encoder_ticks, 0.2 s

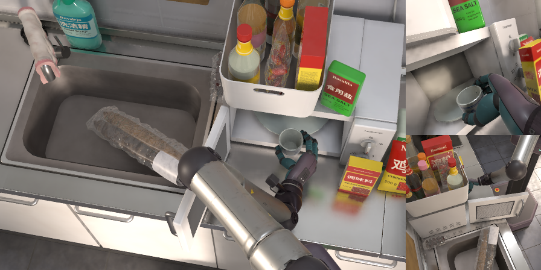R joints -2 105 -24 99 48 -76 96, 441 -294 855, 87 -26 -42, -16 -95 27, 59, tips 15 9 125, 21 86 125, 4 81 125, -12 78 122, -27 84 109. Torso joints 861. Camera -64 231 2476, 37 -19 -91, -56 -83 -6
2027,3237,1773,3176,2597,1185,3140,59,15,9,125,21,86,125,4,81,125,-12,78,122,-27,84,109,861

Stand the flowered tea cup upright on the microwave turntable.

2072,3224,1720,3071,2564,1281,3091,45,16,24,123,21,77,125,4,75,124,-12,77,122,-27,84,109,861
